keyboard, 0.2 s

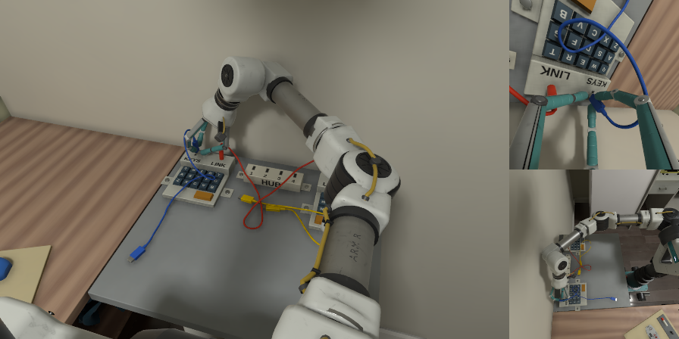R -168 615 785, -46 85 25, -79 -52 33, 16, tips 0 -19 200, 11 2 197, -12 2 197. Base. Camera 673, -1 67 75, 100 2 0

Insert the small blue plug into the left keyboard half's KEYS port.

> x15
